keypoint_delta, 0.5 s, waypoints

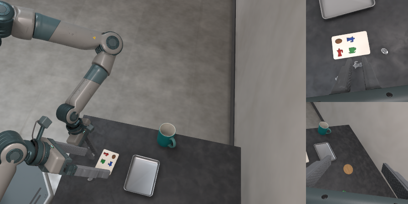R -55 946 536, 76 60 25, 55 -40 -73, 128. L -87 1381 823, 39 91 -12, -32 1 -95, 23. Camera 1445, 10 77 64, 99 -13 0

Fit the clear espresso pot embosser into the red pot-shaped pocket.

R500500501500500499500500499 L547490544456504488461505430
